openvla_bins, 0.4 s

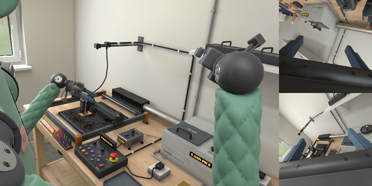R 223 -89 625, 12 -24 96, 86 50 2, 110. L -266 27 1217, 88 45 15, -6 -22 97, 110. Base. Camera 790, 8 -93 -35

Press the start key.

128 128 128 128 128 128 255 85 190 122 138 130 144 255 128 128 128
